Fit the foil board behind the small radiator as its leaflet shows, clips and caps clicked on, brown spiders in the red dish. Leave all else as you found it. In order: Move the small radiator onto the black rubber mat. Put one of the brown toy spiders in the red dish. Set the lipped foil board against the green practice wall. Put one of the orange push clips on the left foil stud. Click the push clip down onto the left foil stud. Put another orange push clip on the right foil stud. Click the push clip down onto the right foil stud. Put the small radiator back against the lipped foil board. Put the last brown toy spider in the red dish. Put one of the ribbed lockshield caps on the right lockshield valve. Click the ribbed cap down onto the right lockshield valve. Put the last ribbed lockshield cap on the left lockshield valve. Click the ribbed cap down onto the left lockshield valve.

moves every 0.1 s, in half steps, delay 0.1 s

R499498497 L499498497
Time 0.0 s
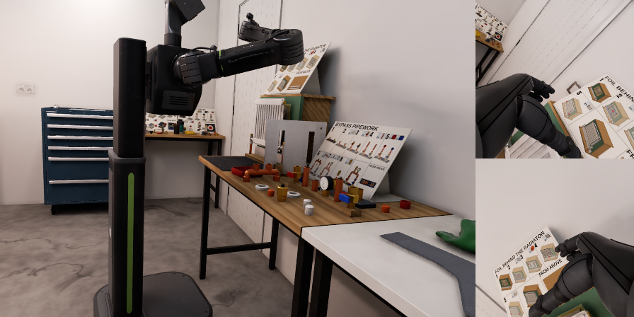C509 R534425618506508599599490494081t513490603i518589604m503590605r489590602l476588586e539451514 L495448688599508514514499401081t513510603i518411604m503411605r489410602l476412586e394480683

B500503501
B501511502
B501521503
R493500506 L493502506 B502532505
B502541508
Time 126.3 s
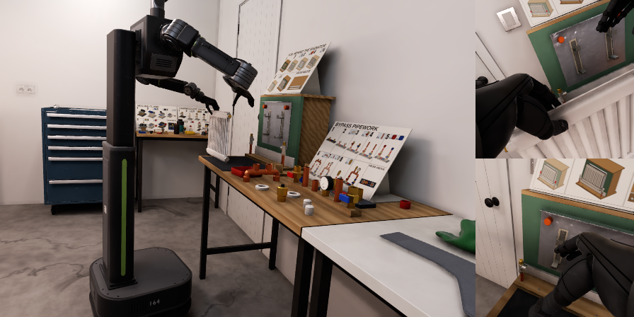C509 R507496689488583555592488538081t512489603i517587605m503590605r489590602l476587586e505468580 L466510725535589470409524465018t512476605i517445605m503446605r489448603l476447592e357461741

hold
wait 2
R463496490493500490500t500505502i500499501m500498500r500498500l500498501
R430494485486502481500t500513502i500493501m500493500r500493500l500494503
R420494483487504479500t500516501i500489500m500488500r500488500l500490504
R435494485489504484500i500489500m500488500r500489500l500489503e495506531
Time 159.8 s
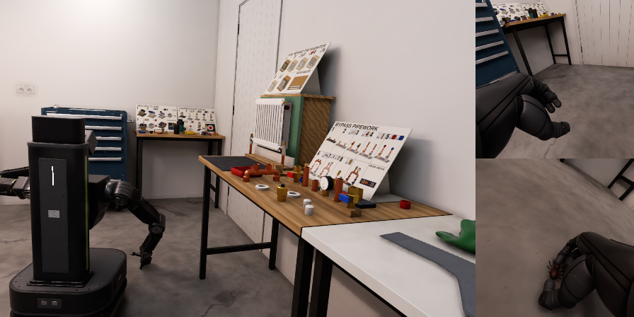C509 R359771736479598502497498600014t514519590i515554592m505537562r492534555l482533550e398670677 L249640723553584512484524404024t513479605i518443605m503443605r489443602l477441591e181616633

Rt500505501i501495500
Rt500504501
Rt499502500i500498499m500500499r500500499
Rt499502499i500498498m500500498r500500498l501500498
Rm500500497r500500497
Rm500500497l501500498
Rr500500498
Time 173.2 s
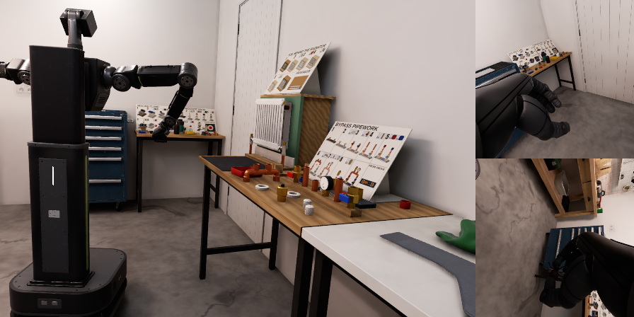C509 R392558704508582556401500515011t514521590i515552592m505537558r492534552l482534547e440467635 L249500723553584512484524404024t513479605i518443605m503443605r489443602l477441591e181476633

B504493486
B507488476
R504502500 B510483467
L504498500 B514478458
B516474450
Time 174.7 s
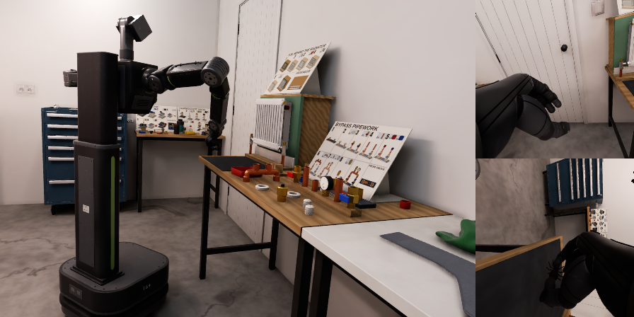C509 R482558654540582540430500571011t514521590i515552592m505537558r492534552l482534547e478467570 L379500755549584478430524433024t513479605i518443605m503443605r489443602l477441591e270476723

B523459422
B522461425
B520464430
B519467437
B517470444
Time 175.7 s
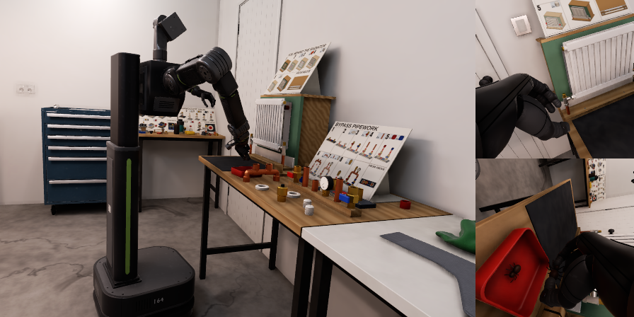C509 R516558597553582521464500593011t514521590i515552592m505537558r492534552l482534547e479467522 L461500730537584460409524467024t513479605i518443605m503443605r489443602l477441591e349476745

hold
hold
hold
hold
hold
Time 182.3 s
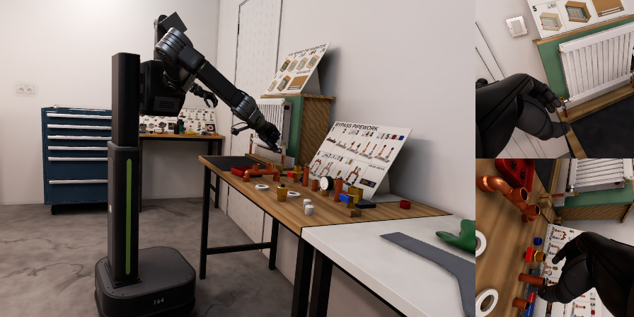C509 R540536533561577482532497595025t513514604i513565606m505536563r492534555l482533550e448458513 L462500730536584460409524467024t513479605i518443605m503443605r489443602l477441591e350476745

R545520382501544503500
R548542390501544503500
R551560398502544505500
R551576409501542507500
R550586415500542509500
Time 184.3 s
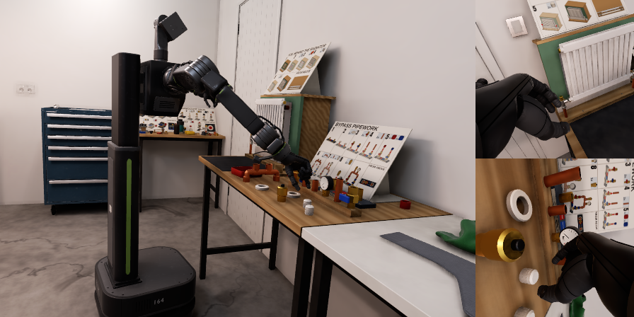C509 R558560496537582456576500565025t513514604i513565606m505536563r492534555l482533550e471476516 L462500730536584460409524467024t513479605i518443605m503443605r489443602l477441591e350476745

R503536493
R508546491
R509544489
R510536487500500500500
R511528485
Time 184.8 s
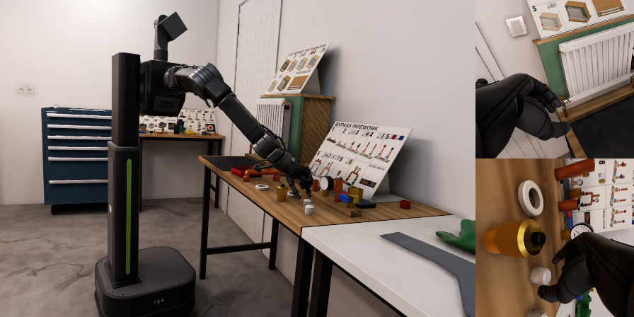C509 R560568494537582457576500565025t513514604i513565606m505536563r492534555l482533550e476482519 L462500730536584460409524467024t513479605i518443605m503443605r489443602l477441591e350476745

R509516489
R505508493
hold
hold
hold
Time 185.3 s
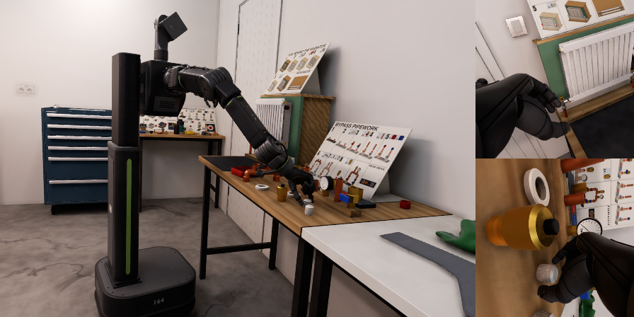C509 R561570493537582457576500565025t513514604i513565606m505536563r492534555l482533550e482483523 L462500730536584460409524467024t513479605i518443605m503443605r489443602l477441591e350476745

hold
Rt500505500i500494500
hold
Rt500505500i500494500
Rt500504500i500494500
Rt500504500i500494500
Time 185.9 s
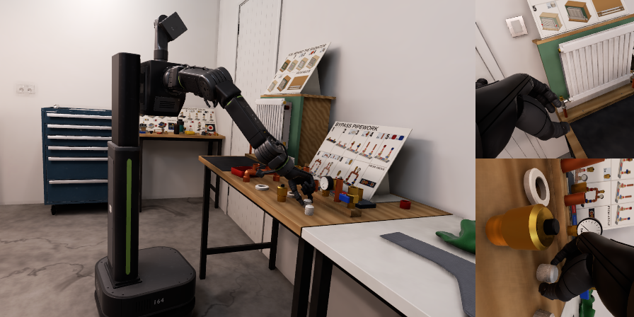C509 R561570493537582457576500565017t513519604i513559606m505536563r492534555l482533550e482483523 L462500730536584460409524467024t513479605i518443605m503443605r489443602l477441591e350476745

Rt500504500i500494500
Rt499504500i500493500
Rt500504499i501495498m500500499
Rt501510497i502490496m500500498r499500498l500500498
Rt501516495i502485494m500500497
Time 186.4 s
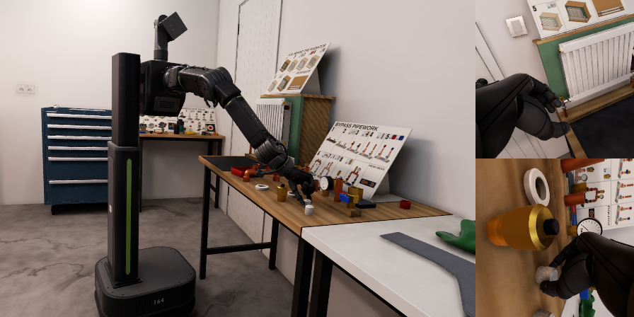C509 R561570493537582457576500565012t513520605i513554606m505537562r492534555l482533550e482483523 L462500730536584460409524467024t513479605i518443605m503443605r489443602l477441591e350476745

Rt502517495i502485495m500500497r500500497l500500498
Rt502517495i502484494m500500497l501500498
Rm500500497r500500498
Ri503483494r500500498l501500498
Rt502517495m500500497r500500498l500500498
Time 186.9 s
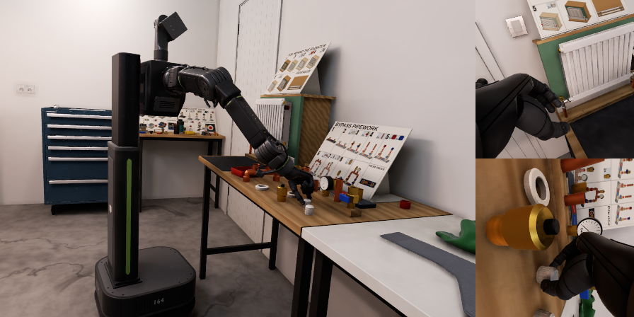C509 R561570493537582457576500565010t513522604i513553605m505537557r492534552l483533547e482483523 L462500730536584460409524467024t513479605i518443605m503443605r489443602l477441591e350476745

Rr500500498
R497494501m500500498r500500498l500500498
R495472502m500500498r500501498
R493442510501498498500
R485424535501486498500
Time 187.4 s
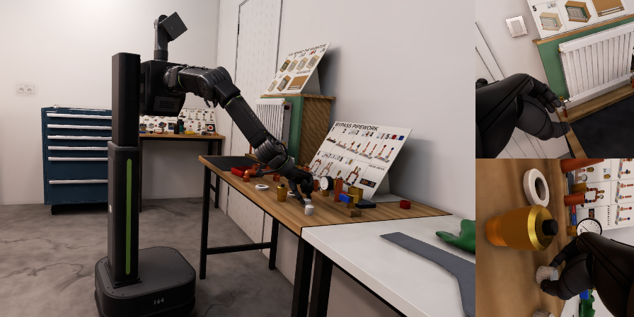C509 R561569493537582457576501565010t513522604i514553605m505537554r492534548l482533544e478481520 L463500730536584460409524467024t513479605i518443605m503443605r489443602l477441591e350476745

R478420565502474496500t502518495m500501499r499501499l500501500
R469430596504462495500
R465440614506456496500
R461450623508452497500
R458454626508450497500
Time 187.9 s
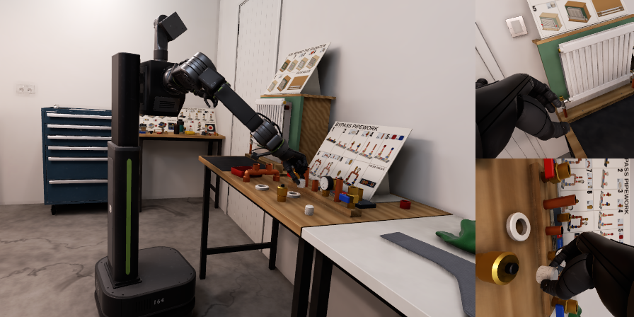C509 R556555509546582467561498579010t513522604i514553605m505538553r491535548l482534544e465471514 L462500730536584460409524467024t513479605i518443605m503443605r489443602l477441591e350476745

R458456626508450497500r500501499l500501499
R460456627507450499500
R464458628507450499500
R467460630507450499500
R474462633507450499500
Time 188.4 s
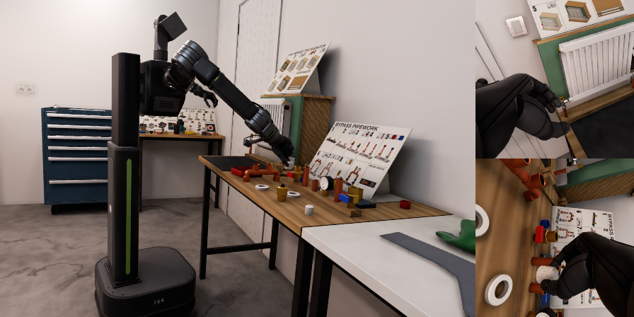C509 R549545536556582488530494595010t513522604i514553605m505538553r491536547l482535543e461464514 L462500730536584460409524467024t513479605i518443605m503443605r489443602l477441591e350476745

R479464633504450500500
R487466634504450500500
R492468634503450499500
R500468635503452499500
R504470635501454498500
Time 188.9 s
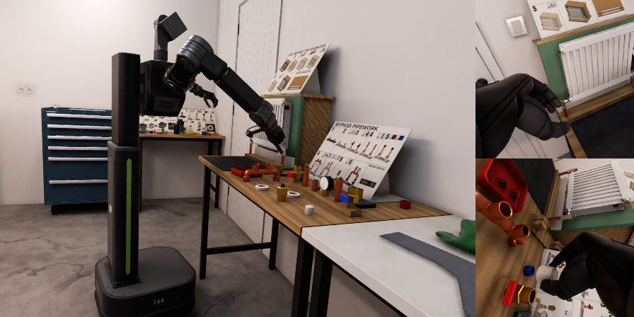C509 R546538564557582509496492600010t513522604i514553605m505538553r491536547l482535543e468461517 L462500730536584460409524467024t513479605i518443605m503443605r489443602l477441591e350476745

R510472636499454497500
R517474636499454497500
R522474634496454498500
R527476632496456498500
R531476629496458498500
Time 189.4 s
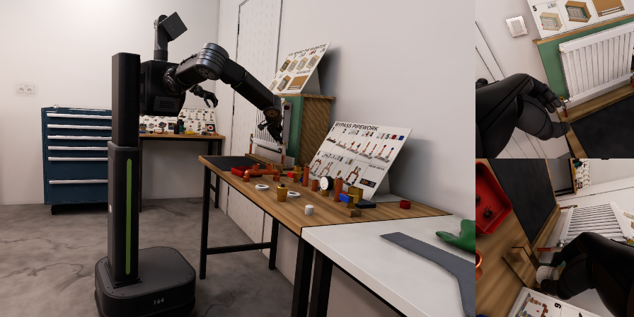C509 R549533593552581526463493593010t513522604i514553605m505538553r491536547l482535543e483471523 L462500730536584460409524467024t513479605i518443605m503443605r489443602l477441591e350476745

R535478629495460496500
R535478629495460496500e585620590
R536478632493460495500e587596610
R533476634493460495500e590568629
R532480632493460495500e582546636
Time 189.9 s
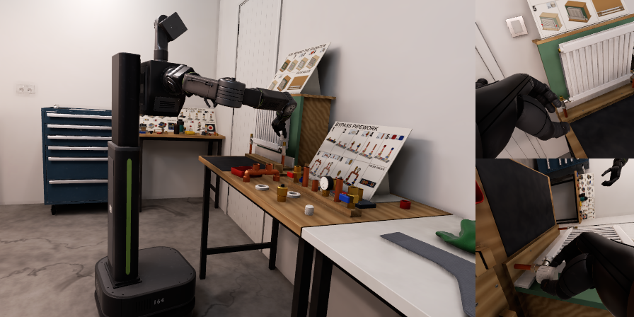C509 R556529620543582538437497578010t513522604i514553605m505538553r491536547l482535543e500494542 L462500730536584460409524467024t513479605i518443605m503443605r489443602l477441591e350476745

R525502607495466496500
R517524580497476497500
R509526543499486497500
R503518519
Rt503517494
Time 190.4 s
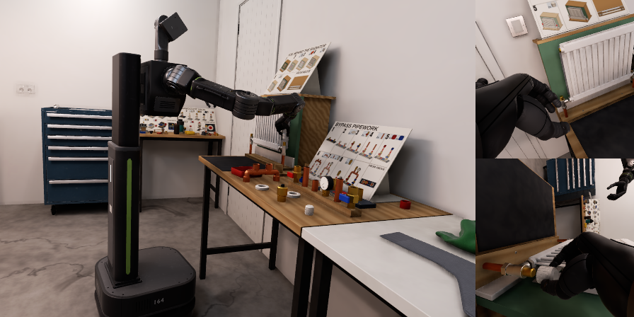C509 R561531639536582544423500564010t513522604i514553605m505538553r491536547l482535543e509499559 L462500730536584460409524467024t513479605i518443605m503443605r489443602l477441591e350476745

hold
hold
hold
hold
hold
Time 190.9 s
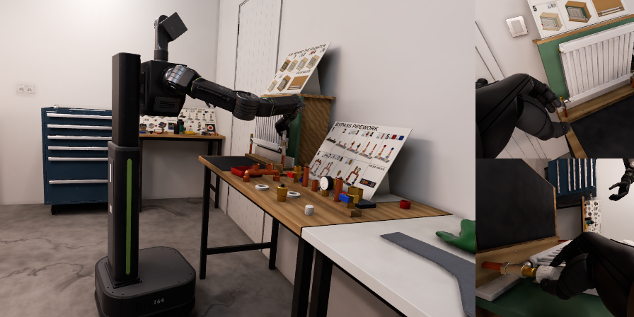C509 R561531640537582544423501563010t514523604i514553605m505538553r491536547l482535543e509499559 L462500730536584460409524467024t513479605i518443605m503443605r489443602l477441591e350476745

R497498497
hold
hold
R499498497
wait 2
R498506499502500501500
R497514501503500503500
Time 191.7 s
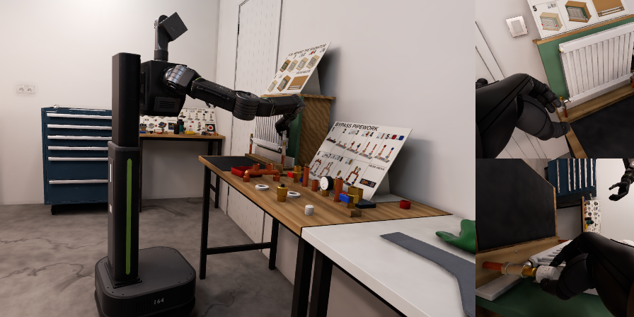C509 R561531639537582544423501563010t514523604i514553605m505538553r491536547l482535543e509499559 L462500730536584460409524467024t513479605i518443605m503443605r489443602l477441591e350476745

R497516501
R498514499
R497510497
R497508497
R498506499t500517495
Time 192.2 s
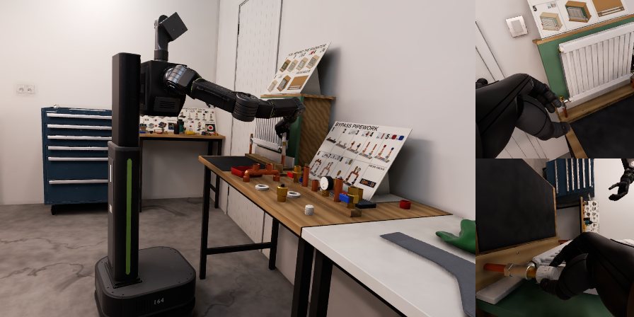C509 R561534639535582545423499563010t514523604i514553605m505538553r491536547l482535543e509500559 L462500730536584460409524467024t513479605i518443605m503443605r489443602l477441591e350476745

R499506502
R500506500
R501506498
R499508497
R499510497
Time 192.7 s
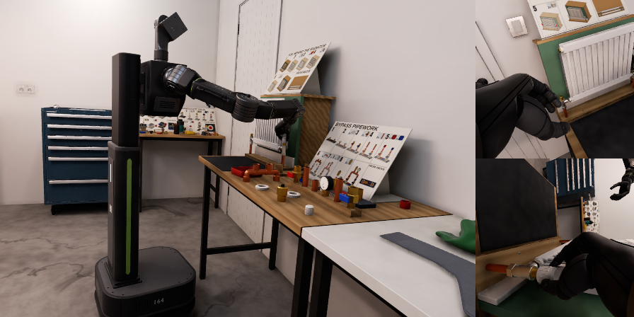C509 R561536639535582545423499563010t513523604i513553605m505538553r491536547l482535543e509501560 L462500730536584460409524467024t513479605i518443605m503443605r489443602l477441591e350476745

R498514499
R498516499
hold
hold
R499502497
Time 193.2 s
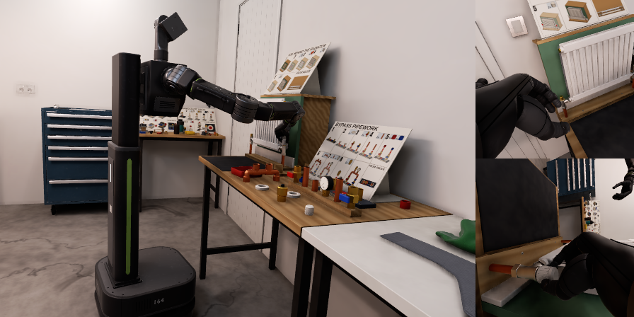C509 R561538640535582545423499563010t513523604i513553605m505538553r491536547l482535543e508502560 L462500730536584460409524467024t513479605i518443605m503443605r489443602l477441591e350476745

hold
hold
Rt502513497i501487496
Rt501504499i501495499
R499498497t500499500i501500500
Rt500499500i501501500
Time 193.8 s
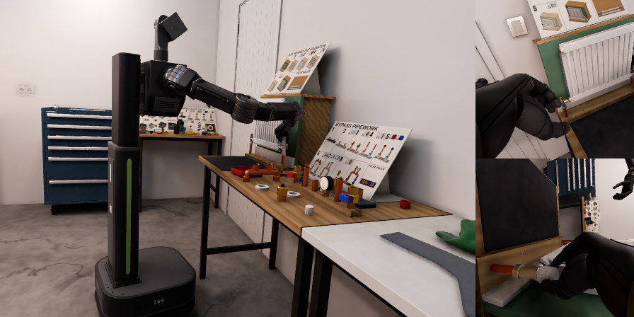C509 R561539639535582545423499563012t513522604i513555606m505538553r491536547l482535543e508502560 L462500730536584460409524467024t513479605i518443605m503443605r489443602l477441591e350476745

Rt500498500i500501500
Rt500498500i500502500
Rt500495500i500506500m500500501r500499501l500500501
Rm500499505l501498502
Rm500498506r500499505l500499503
Ri499501499m500499506r500499504
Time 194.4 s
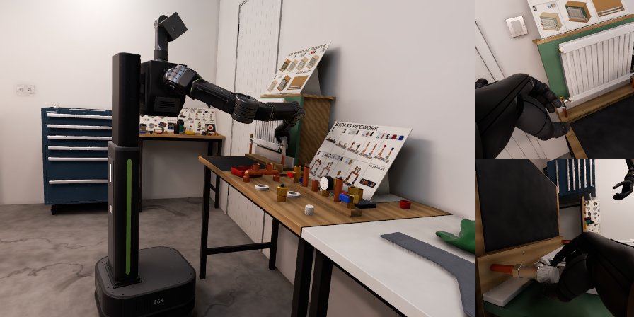C509 R561538639535582545423499563020t512517604i513561606m505537556r491535548l482534544e508502560 L462500730536584460409524467024t513479605i518443605m503443605r489443602l477441591e350476745

Ri499501500m500500505l500499505
Rr500499503l501499504
R498494499
R498486499r500499502
R498476499r500500502l500500501
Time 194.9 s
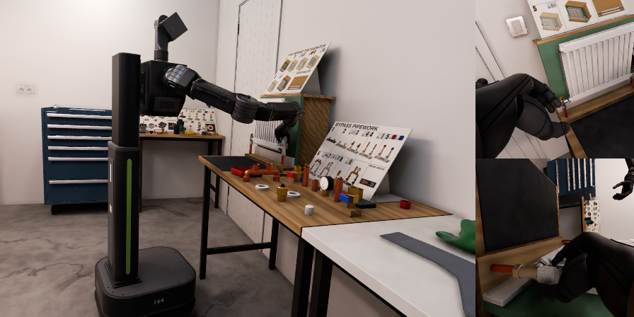C509 R561538639535582545423499563021t512516604i513563606m505536562r492534554l482533549e508501560 L462500730536584460409524467024t513479605i518443605m503443605r489443602l477441591e350476745

R500470496
R503470493
R514478484
R521488477
R522498475e505484502
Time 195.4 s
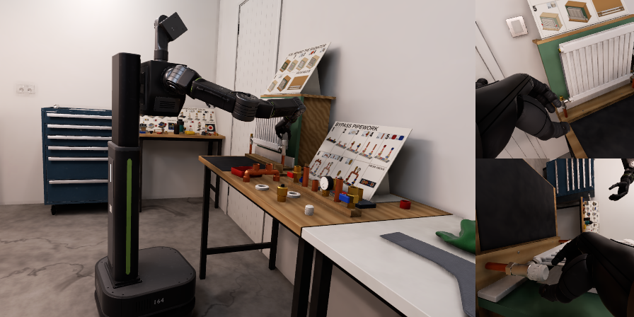C509 R562533638535582545423499563021t512516604i513563606m505536562r492534555l482533550e509500560 L462500730536584460409524467024t513479605i518443605m503443605r489443602l477441591e350476745

R518502479
R510508487
R503512493
R499518497
R498520499
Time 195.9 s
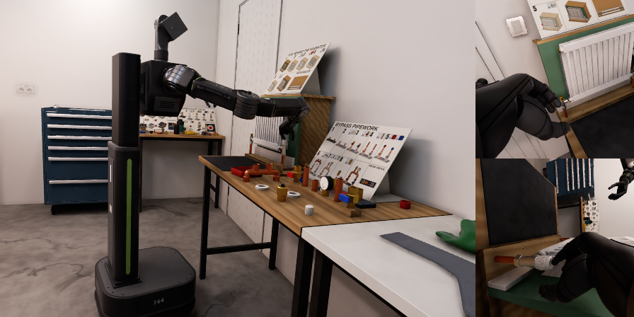C509 R565534635535582545423498563021t512516604i512563606m505536562r492534555l482533550e509498560 L462500730536584460409524467024t513479605i518443605m503443605r489443602l477441591e350476745

R500522500500500500500i501499500
R500526500
hold
Ri502500500
hold
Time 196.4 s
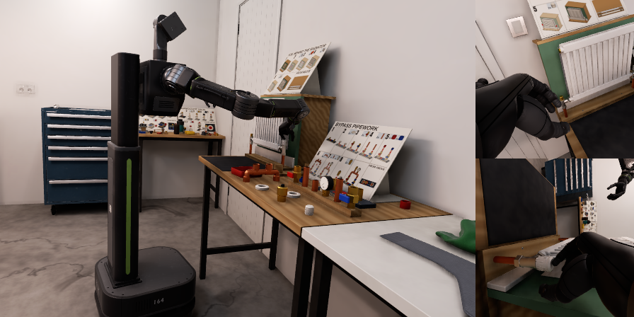C509 R565535635535581547423497563021t512516604i512562605m505536562r492534555l482533550e509499560 L462500730537584460409524467024t513479605i518443605m503443605r489443602l477441591e350476745

R501522498
R501508498
R500494500
R492488508i503500501
R482486516i503499501
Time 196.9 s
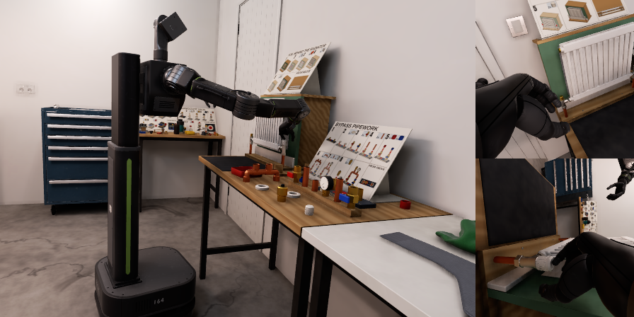C509 R565534635535582546423497563021t512516604i513562605m505536562r492534555l482533550e509498560 L462500730536584460409524467024t513479605i518443605m503443605r489443602l477441591e350476745

R473490523
R471500522i499500500
R479514517
R490526509i498500500
R495530502i499500500
